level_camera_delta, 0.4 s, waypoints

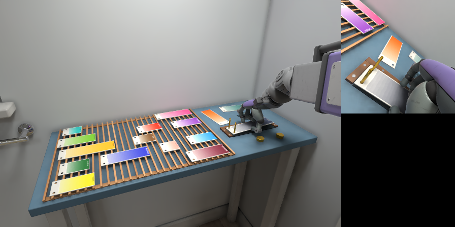R 270 385 644, -2 100 0, -32 0 95, 19, tips 16 21 105, 17 75 105, 7 35 82, -8 31 74, -18 32 67. Base. Camera 396, 0 45 89, 100 1 0

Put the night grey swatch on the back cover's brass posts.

R500507500500500500498t500501499i500498499m500500500r500500499l501500500 B500500500
